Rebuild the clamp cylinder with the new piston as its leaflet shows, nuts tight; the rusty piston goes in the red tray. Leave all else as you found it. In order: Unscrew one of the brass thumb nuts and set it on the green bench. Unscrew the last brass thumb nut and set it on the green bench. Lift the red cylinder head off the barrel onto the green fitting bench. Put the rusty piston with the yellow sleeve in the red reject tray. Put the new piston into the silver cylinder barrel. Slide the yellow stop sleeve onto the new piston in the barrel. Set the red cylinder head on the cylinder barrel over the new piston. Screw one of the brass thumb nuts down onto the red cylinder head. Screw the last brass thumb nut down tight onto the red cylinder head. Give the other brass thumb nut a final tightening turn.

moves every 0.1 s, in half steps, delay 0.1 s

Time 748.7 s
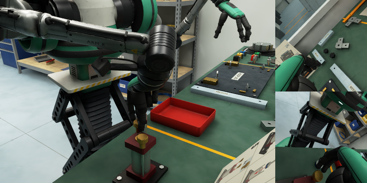C524 R500574371499600499482501598031t515524625i524570625m506570626r490541561l478540555e428509355 L590547485500600500433500574096t515512623i521394624m504394625r488393622l472396602e539559549

R500498500501618497500r500500502
R500498500501618497500r500500502l501500501
R501496502501610497500e414482516
R501498502501602497500
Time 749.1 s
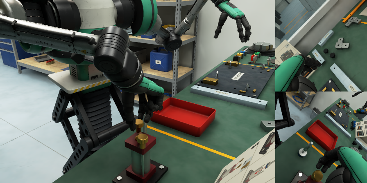C524 R500574371499600499560501580031t515524625i524570625m506570626r490540565l478539559e408507355 L590547485500600500433500574096t515512623i521394624m504394625r488393622l472396602e539560549

R501498502499592498500
R499498503499582498500e471462519
R499498503499574498500e483466515
R500498504502572499500e487490506
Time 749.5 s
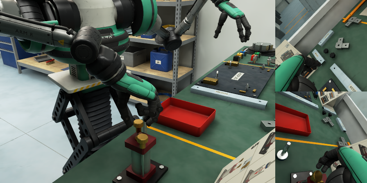C524 R500574371499600500596501527031t515524625i524570625m506570626r490540566l479539559e397501359 L590547485500600500433500574096t515512623i521394624m504394625r488393622l472396602e539559549

R502500504502574499500e491518496
R502498499500578500500e505534488
R501500497498584501500e523534484
R502500499498598501500
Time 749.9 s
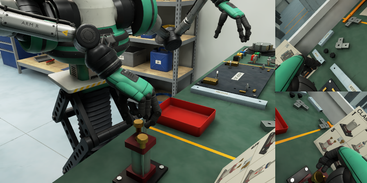C524 R500574372499600501597501476031t515524625i524570625m506570626r490540566l479539559e396503358 L590547485500600500433500574096t515512623i521394624m504394625r488393622l472396602e539559549

R501500502500612500500
R503498501500618500500
R501500502498620501500e629476498
R501500502499620503500e632474510
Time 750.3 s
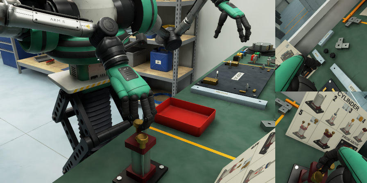C524 R500574372501600501556501417031t515524625i524570625m506570626r490540566l479539559e411503355 L590547485500600500433500574096t515512623i521394624m504394625r488393622l472396602e539559549

R501500502499620503500e625486518
R501500502502620504500e606496521
R499502503502620504500e597482532
R499502503502620504500e586464542
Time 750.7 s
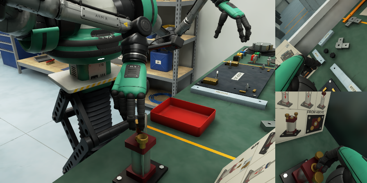C524 R500574372501600500477500403031t515524625i524570625m506570626r490540566l479539559e434500358 L590547485500600500433500574096t515512623i521394624m504394625r488393622l472396602e539559549

R499500503502606504500e563466538
R499498503501564502500
R499498503501524502500
hold
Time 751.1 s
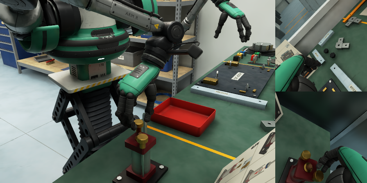C524 R501574372501600499421500439031t515524625i524570625m506570626r490540566l479539559e447495364 L590547485500600500433500574096t515512623i521394624m504394625r488393622l472396602e539559549

hold
R500500500t500502499m501498499
Rt500506499i500496500m501494499
R500500500500498500500t500505500m500495500
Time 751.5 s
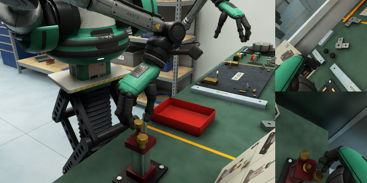C524 R500574372500600500420500440030t515524624i524570625m506569625r490540566l479539559e447495364 L590547485500600500433500574096t515512623i521394624m504394625r488393622l472396602e539559549

Ri500496500m500496500
R500500500500496500500t500503500i500496500m500501500
R500500500500494500500t500504500i500495500
R500500500500486500500t500502500i499500500
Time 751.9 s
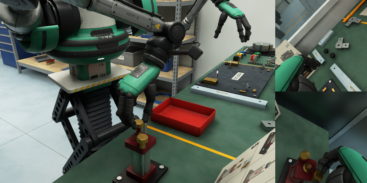C524 R500574372500600500421500439021t515529624i524565625m506565625r490540566l479539559e447495364 L590547485500600500433500574096t515512623i521394624m504394625r488393622l472396602e539559549

R500498500500472500500t500503499i499498499m500497499r500500499
R500498500500436500500t500507498i499496499m500494499r500500498l500501498
R500498500500402500500t500510497i499494498m499493498r500500497l501500497e453476492
R498498501499384498500t500509497m500495498r500500497l501500497
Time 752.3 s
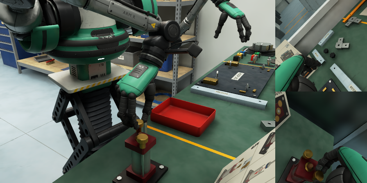C524 R500574372500600500436500423019t516531624i523564625m506565625r490540565l479539559e444494364 L590547485500600500433500574096t515512623i521394624m504394625r488393622l472396602e539559549

R500498500499382498500t500510497m500495498r500500497l501500497e416480484
R500498500499382498500i500496499r500500497
R500498500500380500500r500500497l500500498
R500498500500380500500r500501497l500500498e367546475
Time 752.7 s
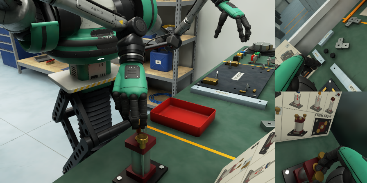C524 R500574372500600500512500401018t515530624i523563625m506564625r490540561l479539555e428490360 L590547485500600500433500574096t515512623i521394624m504394625r488393622l472396602e539559549

R501498497499382498500e363568481
R501498497499388498500r500501498l500501498
R501498497499396498500
R501498497499404498500
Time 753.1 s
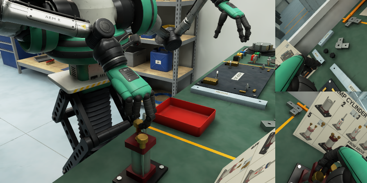C524 R500574372499600500581501441018t515530624i524562625m506564625r490541558l479540553e404500357 L589547485500600500433500574096t515512623i521394624m504394625r488393622l472396602e539560549

R501498497501414497500i499498499r500501499l500501499
R503498496502420499500
R503498496500420500500e496536493
R503498496500418500500r499501499l500501499e509554487
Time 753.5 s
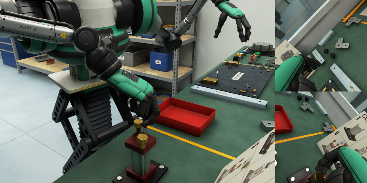C524 R500574372499600500600501499018t516530624i523563625m506564625r490541557l478541551e395505358 L589547485500600500433500574096t515512623i521394624m504394625r488393622l472396602e539560549

R503498496502414499500e521556485 Le498502501
R503498496503404501500
R504498498503390501500t497510497i500496499r500501499
R504498500503382501500
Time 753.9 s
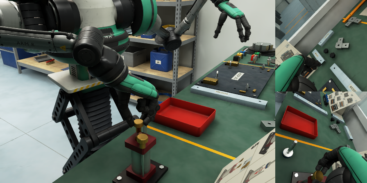C524 R500574372500600499583501556018t518531624i523564625m506564625r490542556l478542551e399514356 L589547485500600500433500574096t515512623i521394624m504394625r488393622l472396602e539560549

R504498500503378501500
R504496500501378502500e614508495
R504496503501378502500t496508497i499495499
R504496503501380502500e611488512
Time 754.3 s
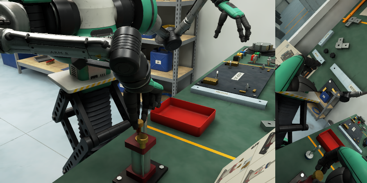C524 R500574371501600499515501599018t517532624i524564625m506565625r490543555l478542550e418517353 L589547485500600500433500574096t515512623i521394624m504394625r488393622l472396602e539559549

R504496503501380502500e606480519
R504496503499378503500
R503496505499378503500e582476526
R503496505497378504500e568456529
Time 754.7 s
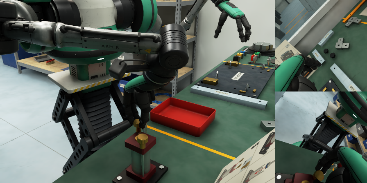C524 R500574371502600500437501577018t514531623i524563625m506565625r490543555l478542550e437515356 L590547485500600500433500574096t515512623i521394624m504394625r488393622l472396602e539559549

R502494504497382504500e552448528
R502494504499418503500
R502496504499462503500t501509498i499497499m500494498
hold
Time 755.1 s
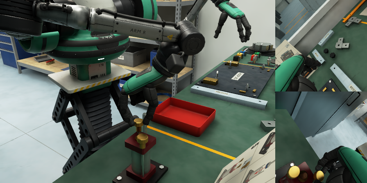C524 R501573371501600500401501513018t513531623i524563625m506565625r490543555l478542550e446508360 L590547485500600500433500574096t515512623i521394624m504394625r488393622l472396602e539559549

hold
Rt501505499i500498500m500495498
hold
Rr500500501
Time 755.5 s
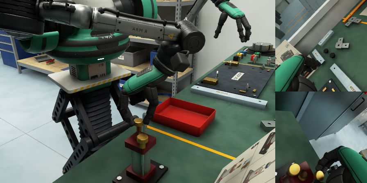C524 R501573371500600500400500510018t514531624i524563625m507565625r490543555l478542550e447507360 L590547485500600500433500574096t515512623i521394624m504394625r488393622l472396602e539559549

R499498503t501506499l501500501
hold
hold
R500496500
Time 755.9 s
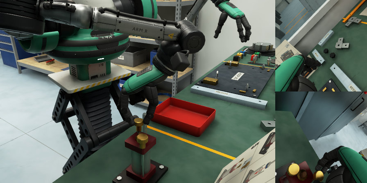C524 R501573372500600500400500510019t515531624i524563625m507565625r490543556l478542551e447507360 L590547485500600500433500574096t515512623i521394624m504394625r488393622l472396602e539559549

R500492500500502500500
R501486502500512500500e497492499
R502482504500528500500e499490503
R511480508500554500500e496498497
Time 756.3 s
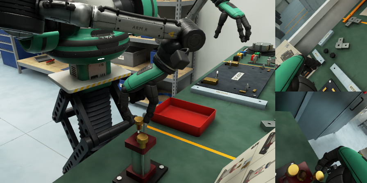C524 R501572372500600500401500513018t515530624i524563625m507565625r490543557l478542551e447507360 L590547485500600500433500574096t515512623i521394624m504394625r488393622l472396602e539559549

R521482516502580499500e497504495
R532490524502598499500t501507498i499498499e493508495
R538498528502608499500t502508498i499497499e487508491
R537510529500612500500t502509497m499494498r500500499e470510486
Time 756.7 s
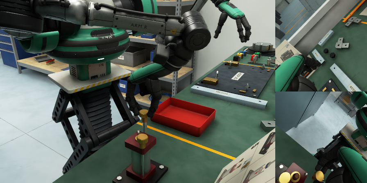C524 R505569375500600500419500558018t515531624i524563625m507565625r490543557l478542551e446507360 L590547485500600500433500574096t515512623i521394624m504394625r488393622l472396602e539559549

R533522526502612499500t501510497i499496499e454512480
R526534521502612499500e437510478
R521544516502612499500t500509498e428510478
R519548515501612497500e426502481
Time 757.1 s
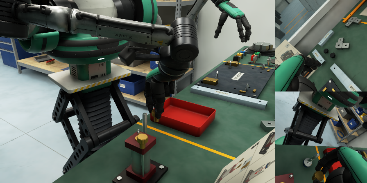C524 R512573380499600499483501598018t515531624i524563625m506565625r490543556l478542551e439509357 L590547485500600500433500574096t515512623i521394624m504394625r488393622l472396602e539559549

R520550517501612497500e430496486
R521548516501612497500e444482495
R520546517501608497500e463462503
R513532513500580496500
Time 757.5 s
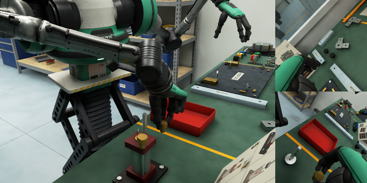C524 R516583383498600500557501582018t515531624i524563625m506565625r490543556l478542551e427508355 L590547485500600500433500574096t515512623i521394624m504394625r488393622l472396602e539559549

R507520510501550497500
R505512506499534498500
R504512504499530498500
R504512504499528498500t500508497m500495498
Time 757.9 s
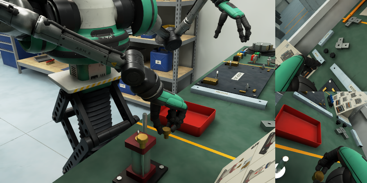C524 R518588385499600500586500550018t515531624i524563625m506565625r490543556l478542551e426500356 L590547485500600500433500574096t515512623i521394624m504394625r488393622l472396602e539559549

R503512505500528500500t500506498i500498499m500496499
R504512503500530500500e548438538
R502512504500528500500e538456530
R501510502500524500500e520488513
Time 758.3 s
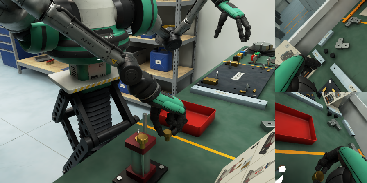C524 R519591386500600500595500532018t515531624i524563625m506565625r490543556l478542551e433489362 L590547485500600500433500574096t515512623i521394624m504394625r488393622l472396602e539559549

R500510504501522502500e494522487
R500508500500522500500e475544472
R499508498500522500500e468558467
R501508497499522498500
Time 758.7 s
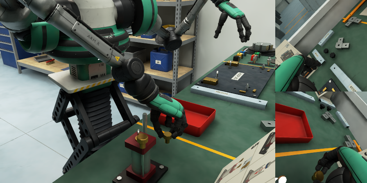C524 R519593386499600500599501516018t515531624i524563625m506565625r490543556l478542551e433491361 L590547485500600500433500574096t515512623i521394624m504394625r488393622l472396602e539559549

R501508497500524500500
R500508500500522500500
R500508500500522500500
R500508500500522500500
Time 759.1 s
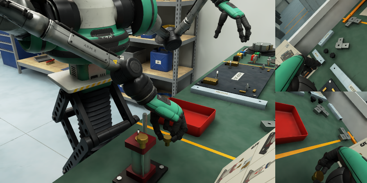C524 R519595386500600500600500501018t515531624i524563625m506565625r490543556l478542551e429500357 L590547485500600500433500574096t515512623i521394624m504394625r488393622l472396602e539559549

R500514500500530500500
R500526500500552500500
R498534501500564500500t500508498i499497500m500495498e527552496
R501532502499550498500t500509498m500494498
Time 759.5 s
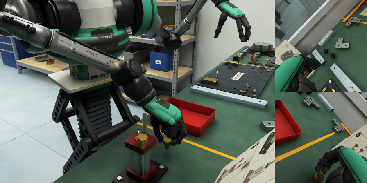C524 R519598386500600500597501477018t515531624i524563625m506565625r490543556l478542551e430508355 L590547485500600500433500574096t515512623i521394624m504394625r488393622l472396602e539559549

R501524502497528499500i499496499
R500514500498512501500
R498508501
hold
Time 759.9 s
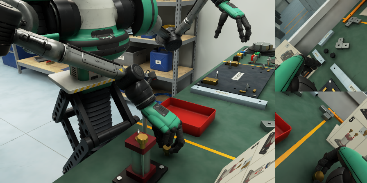C524 R519603386500600500589500454018t515531624i523563625m506564625r490543556l478542551e434514355 L590547485500600500433500574096t515512623i521394624m504394625r488393622l472396602e540560549

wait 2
Rt500506499i500498500m500497499
Rt500501500i500499500m500499500
Rt500499500i500501500m500501500
R499500498t500499500i500502500m500502500
R500494500t500498500i500502500m500502500
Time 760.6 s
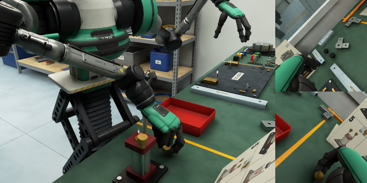C524 R519604386500600500589500454020t515529624i524564625m506566625r490543556l478542551e435514355 L590547485500600500433500574096t515512623i521394624m504394625r488393622l472396602e539560549

R500482500t500497500i500503500m500503500
R498458501t500496500i500503500m500503500
R500432500i500503500r500499502l500498502e482456500
R498410496500506500500t500498500i500502500r500498506l500499503e475442504
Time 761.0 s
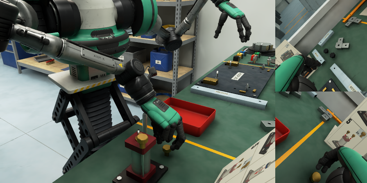C524 R519598386500600500589500454027t514526624i524567625m506569625r490543556l478542551e433512355 L590547485500600500433500574096t515512623i521394624m504394625r488393622l472396602e539560549

R495398489500516500500r500500505l500498506e471444505
R484400472500540500500i500501500r500499503e472448507
R474408453501564502500r500500502l500500503e477456507
R462422434503588501500t501499500m501500500r500500502l501500502e490462512
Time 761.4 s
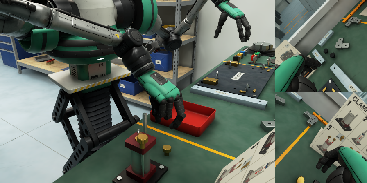C524 R517579382501600500579499438030t514525624i524569625m506570625r490541562l478539557e428502356 L590547485500600500433500574096t515512623i521394624m504394625r488393622l472396602e539559549

R456438421501602502500r500500502e498468510
R452458412501606502500r500500502e506482508
R452476412499602503500l500500501e508494503
R459494427499582503500r500500502e509502500
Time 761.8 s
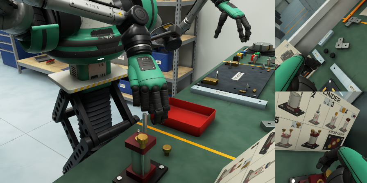C524 R508567367501600501522501402031t515524624i524569625m507570625r490541564l479539559e426496358 L590547485500600500433500574096t515512623i521394624m504394625r488393622l472396602e539559549

R471502447499558503500r500499501e508506498
R484506472499530503500r500499501e506504499
R495504489498512501500e504500500
R499502498
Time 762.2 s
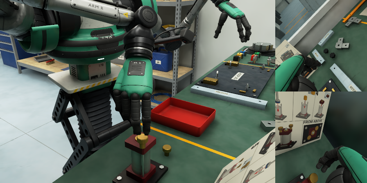C524 R503568358500600500488500401031t515524624i524569625m507570625r490540566l479539560e427496358 L590547485500600500433500574096t515512623i521394624m504394625r488393622l472396602e539560549

hold
hold
hold
hold
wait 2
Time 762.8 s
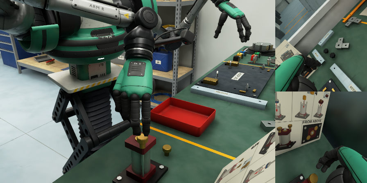C524 R503568357500600500487500401031t515524624i524569625m507570625r490540566l479539560e428496358 L590547485500600500433500574096t515512623i521394624m504394625r488393622l472396602e539559549

R499500498
hold
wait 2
R498506501
R498514501
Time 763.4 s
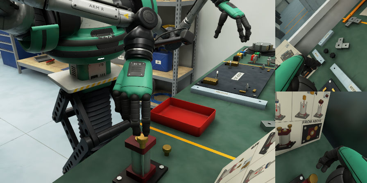C524 R503568357500600500487500401031t515524624i524569625m507570625r490540566l479539560e428496358 L590547485500600500433500574096t515512623i521394624m504394625r488393622l472396602e539559549

R497526499
R496532497
R496528497
R497520499
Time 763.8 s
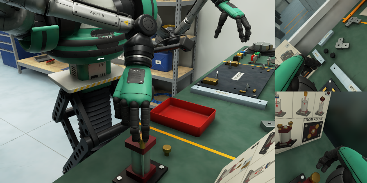C524 R503572357500600500487500401031t515524624i524569625m507570625r490540566l479539560e428498357 L590547485500600500433500574096t515512623i521394624m504394625r488393622l472396602e539559549

R500510500502500499500
hold
hold
Rt500502500i500498500m500497500
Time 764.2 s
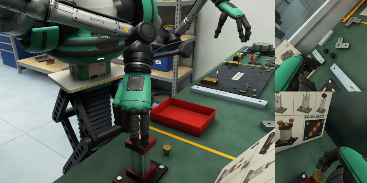C524 R502575357500600501487501401030t515524624i524569625m507570625r490540566l479539560e428500357 L590547485500600500433500574096t515512623i521394624m504394625r488393622l472396602e539559549

Rt500505500i500496500m500495500
R500500500500498500500i500496500m500495500
Rt500504500i500496500m500495500
R500498500498496501500t500499500i500496500m500495500
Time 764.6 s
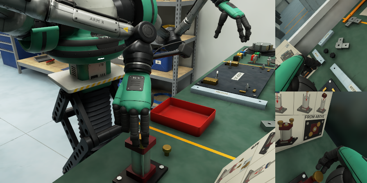C524 R502575357500600501488501401023t515527624i524566625m507565625r490540566l479539560e428500357 L590547485500600500433500574096t515512623i521394624m504394625r488393622l472396602e539559549

R500498500498494501500i500496500m500497500
R500500500500486500500i500495500m500500499
R500500500500470500500t500502500i500499500m500498499
R500498500500434500500t500507499i499498499m499495499r500500499l500500499e437496496
